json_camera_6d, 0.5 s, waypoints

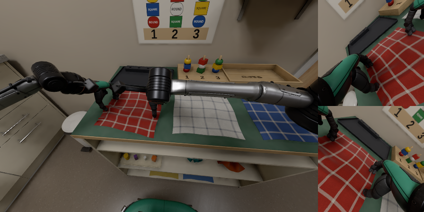R -15 9 447, -3 67 74, 6 -74 67, 58, tips 15 10 124, 24 83 125, 6 83 125, -9 40 65, -22 40 59. L -217 -16 476, 9 68 73, -30 72 -63, 58, tips 15 -10 124, 24 -83 125, 6 -84 125, -10 -40 66, -21 -39 59. Base. Head 6 31. Camera 354, -3 -68 -73
{"right": {"position": [-0.015, 0.009, 0.447], "rotation": [-0.998, -0.066, 0.012, 0.057, -0.740, 0.670], "gripper": 0.058, "thumb": [0.015, 0.010, 0.124], "index": [0.024, 0.083, 0.125], "middle": [0.006, 0.083, 0.125], "ring": [-0.009, 0.040, 0.065], "little": [-0.022, 0.040, 0.059]}, "left": {"position": [-0.217, -0.016, 0.476], "rotation": [0.949, 0.166, -0.268, -0.303, 0.717, -0.628], "gripper": 0.058, "thumb": [0.015, -0.010, 0.124], "index": [0.024, -0.083, 0.125], "middle": [0.006, -0.084, 0.125], "ring": [-0.010, -0.040, 0.066], "little": [-0.021, -0.039, 0.059]}, "base": [0.000, 0.000, 0.000], "head": [0.099, 0.549]}

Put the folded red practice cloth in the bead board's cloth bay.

{"right": {"position": [-0.015, 0.021, 0.456], "rotation": [-0.998, -0.065, 0.014, 0.058, -0.739, 0.672], "gripper": 0.058, "thumb": [0.015, 0.009, 0.124], "index": [0.024, 0.083, 0.125], "middle": [0.006, 0.083, 0.125], "ring": [-0.010, 0.040, 0.065], "little": [-0.021, 0.040, 0.059]}, "left": {"position": [-0.217, -0.005, 0.487], "rotation": [0.949, 0.165, -0.269, -0.303, 0.717, -0.628], "gripper": 0.058, "thumb": [0.015, -0.010, 0.124], "index": [0.024, -0.083, 0.125], "middle": [0.006, -0.084, 0.125], "ring": [-0.010, -0.040, 0.066], "little": [-0.021, -0.039, 0.059]}, "base": [0.000, 0.000, 0.000], "head": [0.099, 0.549]}
